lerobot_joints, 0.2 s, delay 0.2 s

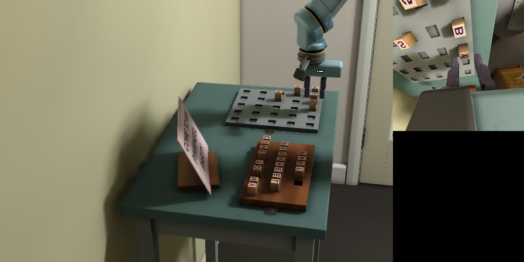R joints -10 34 -34 114 17 47 35, 499 -120 881, 0 1 -100, -100 -1 0, 27. Torso joints 469. Camera 405 1307 1516, 24 -85 -47, -97 -25 -4
{"j1.pos": -9.9, "j2.pos": 33.9, "j3.pos": -33.9, "j4.pos": 114.4, "j5.pos": 16.9, "j6.pos": 47.0, "j7.pos": 34.6, "grip.pos": 38, "t1.pos": 468.7}

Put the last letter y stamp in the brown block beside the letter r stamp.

{"j1.pos": -9.6, "j2.pos": 34.4, "j3.pos": -33.7, "j4.pos": 114.4, "j5.pos": 17.3, "j6.pos": 46.5, "j7.pos": 34.5, "grip.pos": 38, "t1.pos": 468.6}
